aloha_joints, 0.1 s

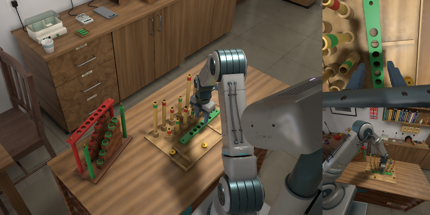R joints 41 43 0 101 -5 34 -126, 452 -360 79, 0 -6 -100, -100 3 0, 44. Torso joints 597. Base. Camera -96 516 1119, 49 -53 -69, -74 -68 0
[0.721, 0.745, -0.003, 1.761, -0.082, 0.600, -2.195, 0.40, 0.597, 0.000, 0.000, 0.000]

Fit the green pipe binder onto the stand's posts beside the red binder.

[0.721, 0.752, -0.004, 1.761, -0.083, 0.592, -2.194, 0.40, 0.597, 0.000, 0.000, 0.000]
